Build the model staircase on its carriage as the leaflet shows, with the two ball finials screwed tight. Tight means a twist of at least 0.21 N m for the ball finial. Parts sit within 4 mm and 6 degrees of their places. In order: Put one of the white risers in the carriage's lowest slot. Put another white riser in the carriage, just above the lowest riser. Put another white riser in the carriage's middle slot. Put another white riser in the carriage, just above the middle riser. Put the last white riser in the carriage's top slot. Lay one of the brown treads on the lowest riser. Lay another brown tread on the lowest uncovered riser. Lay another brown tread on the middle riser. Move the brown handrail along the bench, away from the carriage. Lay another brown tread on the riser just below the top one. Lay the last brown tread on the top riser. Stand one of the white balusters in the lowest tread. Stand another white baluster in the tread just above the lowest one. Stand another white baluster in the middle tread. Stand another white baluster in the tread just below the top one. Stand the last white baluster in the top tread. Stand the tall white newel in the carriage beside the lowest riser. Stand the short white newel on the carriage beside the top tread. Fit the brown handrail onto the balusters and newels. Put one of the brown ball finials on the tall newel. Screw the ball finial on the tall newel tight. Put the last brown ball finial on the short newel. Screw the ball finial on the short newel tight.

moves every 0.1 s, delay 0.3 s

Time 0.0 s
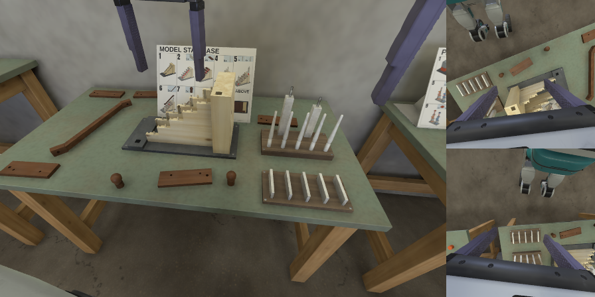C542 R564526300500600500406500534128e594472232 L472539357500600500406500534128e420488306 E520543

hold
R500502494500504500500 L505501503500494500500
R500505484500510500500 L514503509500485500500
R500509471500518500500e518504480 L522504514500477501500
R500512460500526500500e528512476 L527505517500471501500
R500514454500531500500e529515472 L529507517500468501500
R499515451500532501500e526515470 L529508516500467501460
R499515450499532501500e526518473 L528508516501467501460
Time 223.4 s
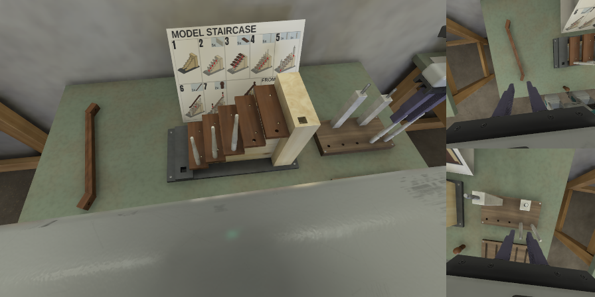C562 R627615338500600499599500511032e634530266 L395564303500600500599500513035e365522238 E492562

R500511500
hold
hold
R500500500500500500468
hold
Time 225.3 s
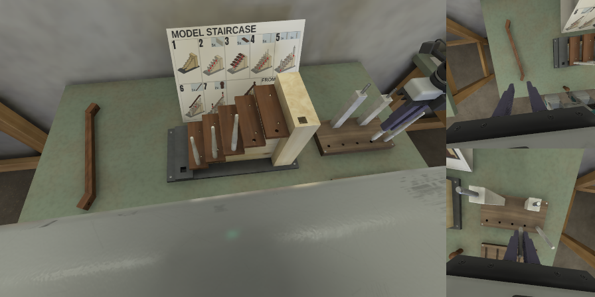C562 R621619336500600500599499511012e634530265 L395564303500600500599500513035e365522238 E492562

R453462479
R453462480
R452462480
R452462479
R452462479e490487524
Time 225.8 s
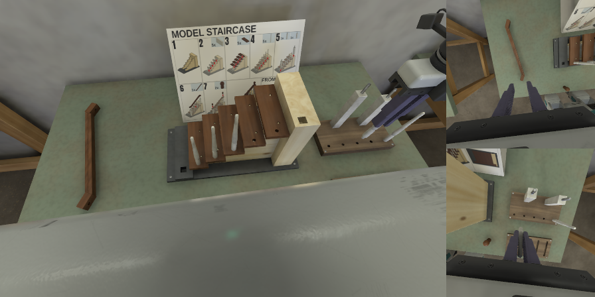C562 R597598325501600501599499511012e635528261 L395564303500600500599500513035e365522238 E492562

R451462480e487481529
R448465483e482480536
R445471486e475480542
R440482494e466480548
R437493503e458480549
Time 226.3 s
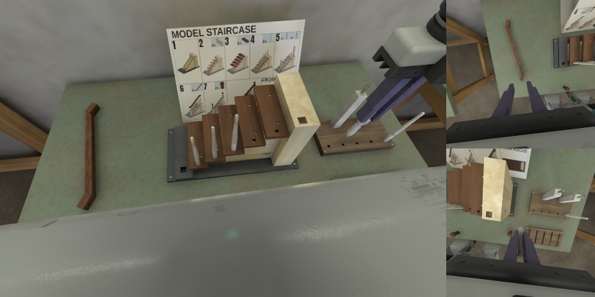C562 R571577314501600501599499511012e631522271 L395564303500600500599500513035e365522239 E492562

R437505511
R441513515
R450518514
R462519512
R476519509
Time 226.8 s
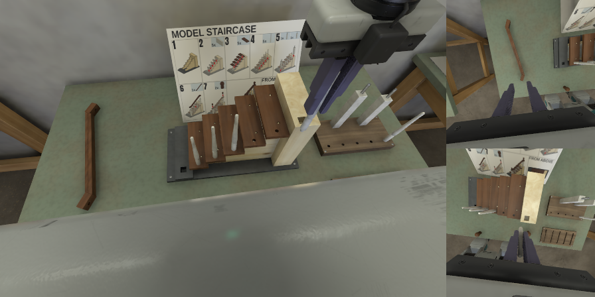C562 R539570313501600500599499511012e611512297 L395564303500600500599500513035e365522238 E492562

R487520505
R494520503
R497521501
R499520500
R500517500
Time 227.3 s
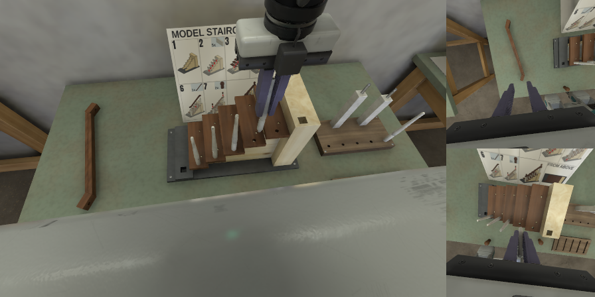C562 R521580318500600500599500511012e595514308 L395564303500600500599500513035e365522238 E492562

R500509500
R500503500
hold
hold
hold
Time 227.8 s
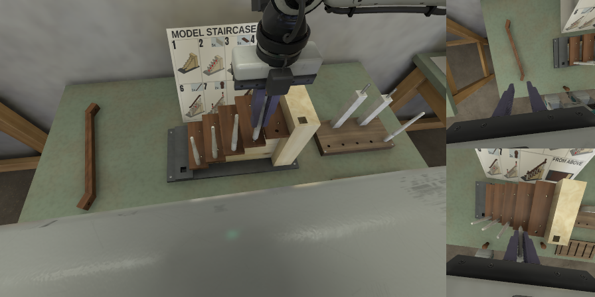C562 R520589318500600500599500511012e595519309 L395564303500600500599500513035e365522238 E492562

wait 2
R500502500
R501504501500500499500
R501504501
R500502501
hold
R499501500
R499501499
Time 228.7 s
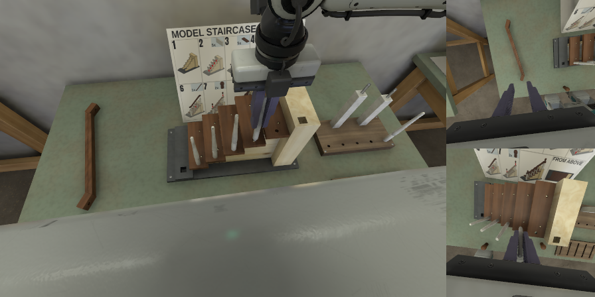C562 R520590319501600500599499511012e594519309 L395564303500600500599500513035e365522238 E492562

hold
R501502499
hold
R501501500
R500502500
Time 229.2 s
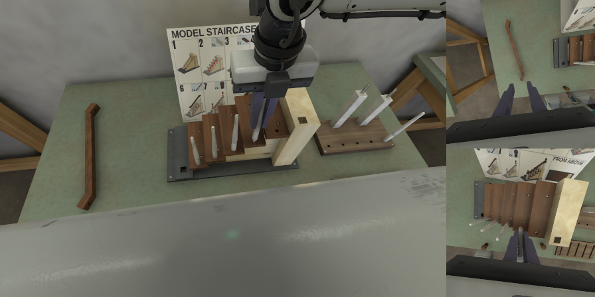C562 R520591319501600500599499511012e594519310 L395564303500600500599500513035e365522238 E492562

hold
hold
hold
R500503501
R500505501
R500504500
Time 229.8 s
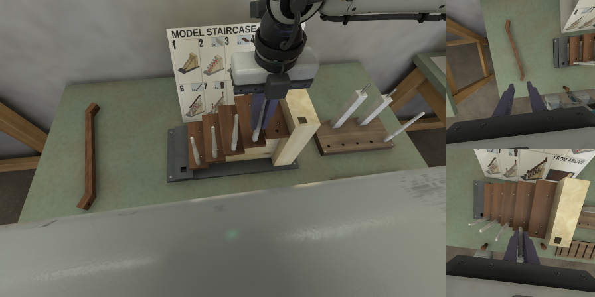C562 R520591318501600500599499511012e594520309 L395564303500600500599500513035e365522238 E492562

R500502500500500500510
R500501500500500500503
hold
hold
hold
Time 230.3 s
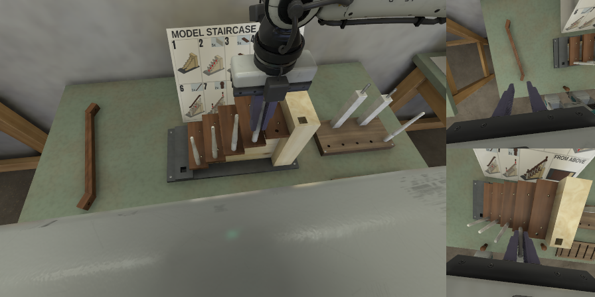C562 R520593319501600500599499511012e594521310 L395564303500600500599500513035e365522238 E492562

hold
hold
hold
R500500500500500500511
hold
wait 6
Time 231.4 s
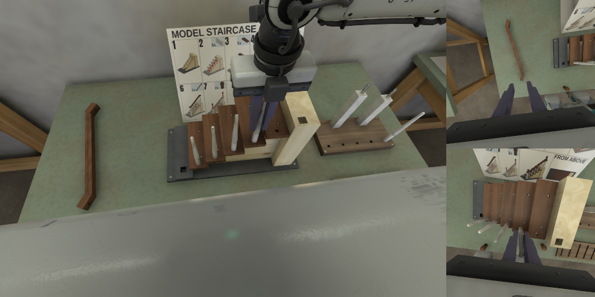C562 R520593319501600500599499511015e594521310 L395564303500600500599500513035e365522238 E492562

hold
hold
R500489500e500491499
R500477500
R500466500
R500460500
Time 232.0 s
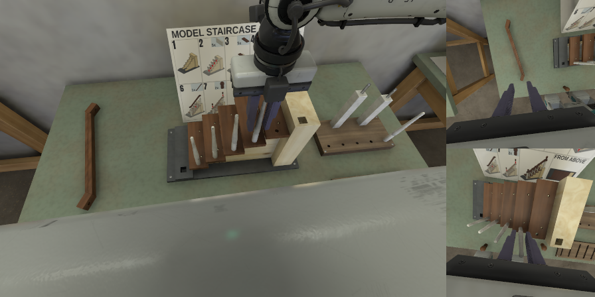C562 R520593319501600500599499511026e594521310 L395564303500600500599500513035e365522238 E492562

R500457500
R501457500500500500506
R507459501
R516465502
R534485506
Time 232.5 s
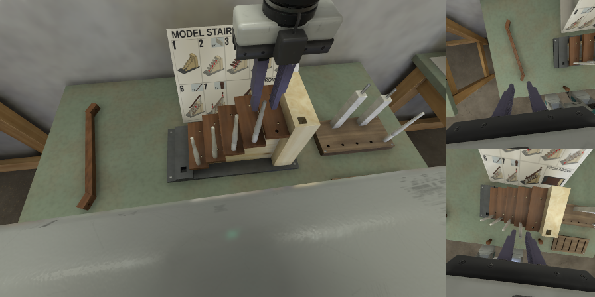C562 R520572319500600500599500511026e594512308 L395564303500600500599500513035e365522238 E492562

R551506509
R560517511e546516470
R562520511
R561521510
R561522510
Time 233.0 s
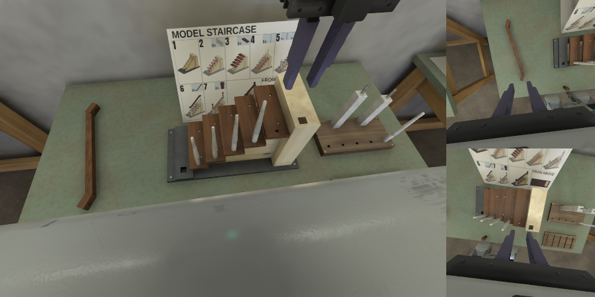C562 R538564322500600500599500511032e605510301 L395564303500600500599500513035e365522238 E492562

R561521511
R561521511
R560521510
R560521510
R561521511
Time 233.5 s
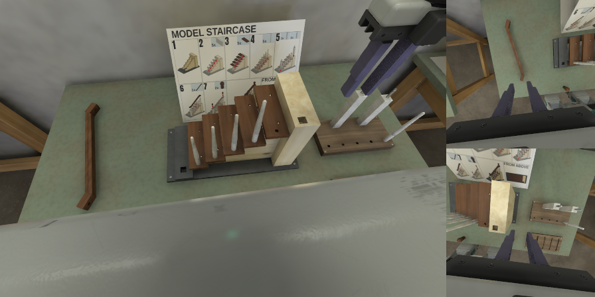C562 R572575328500600500599500511032e626520281 L395564303500600500599500513035e365522238 E492562

R561521511
R561520511
R561520511
R560520511
R557520511501500500500
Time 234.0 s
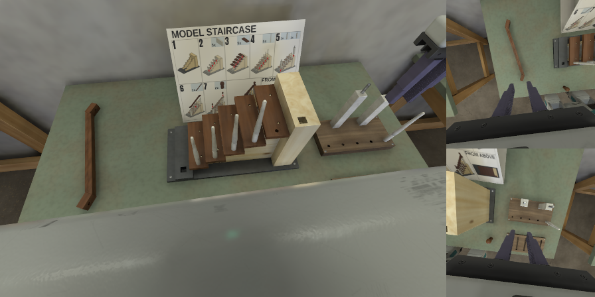C562 R605587333500600499599500511032e634526266 L395564303500600500599500513035e365522238 E492562

R548517510
R536515508
R520514505
R507514503
R501509502
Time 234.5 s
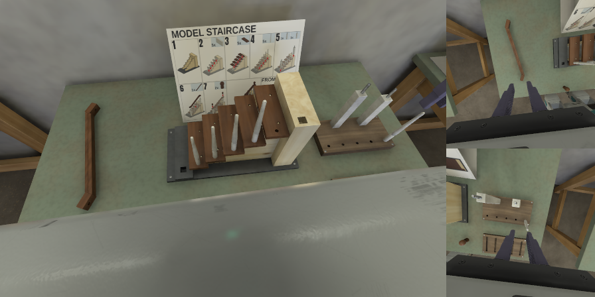C562 R636597338499600500599501510032e635528263 L395564303500600500599500513035e365522238 E492562

hold
hold
hold
hold
R500500500
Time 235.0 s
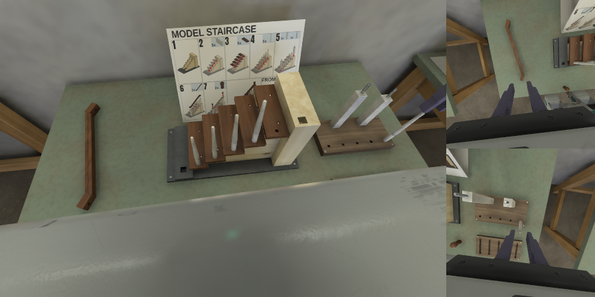C562 R639602339500600500599500511032e634529265 L395564303500600500599500513035e365522238 E492562

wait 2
R500510500
R500520500
R500530501
R499537501
R499540500500499500500
R500538500
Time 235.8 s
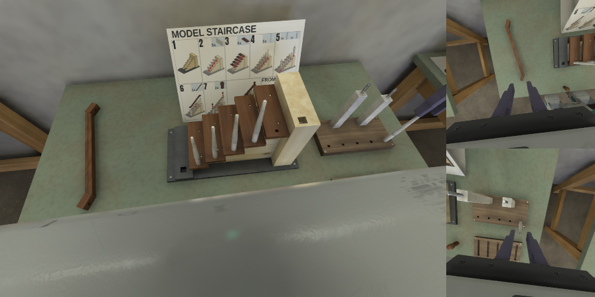C562 R639608339500600500599500511032e634529265 L395564303500600500599500513035e365522238 E492562

R500531500
R500523500
R500511501
hold
R500500500
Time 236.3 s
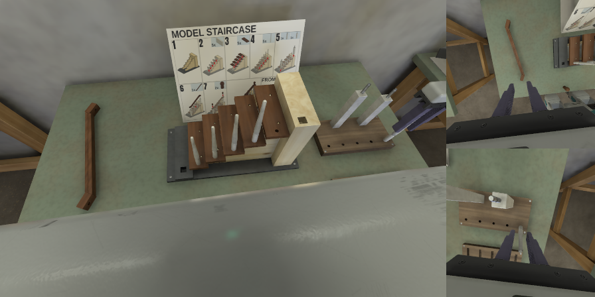C562 R639627339500600500599500511032e632533269 L395564303500600500599500513035e365522238 E492562

R500500500500500500468
hold
hold
hold
hold
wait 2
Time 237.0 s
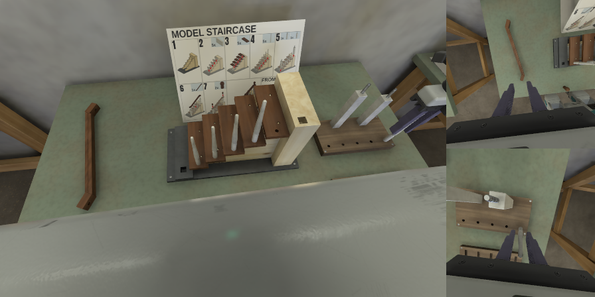C562 R639629340500600500599500511020e632534270 L395564303500600500599500513035e365522238 E492562

hold
R499491500
R496481499
R487472497
R475467495
R464461494
R457456492
